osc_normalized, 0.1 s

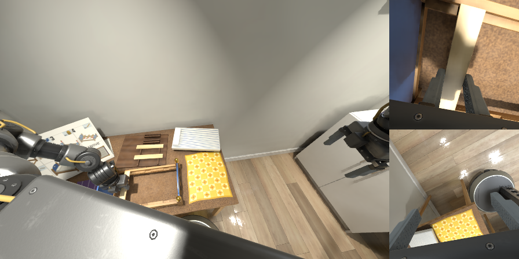R 450 -397 423, 0 0 -100, -98 -18 0, 110. L 222 438 87, 0 0 -100, 39 -92 0, 29. Base. Camera 124 20 818, 62 16 -77, 26 -97 0

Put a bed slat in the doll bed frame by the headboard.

[0.000, 0.000, 0.000, 0.000, 0.000, 0.000, -1.00, 0.004, 0.001, -0.039, 0.000, 0.000, 0.000, 1.00, 0.000, 0.000, 0.000]
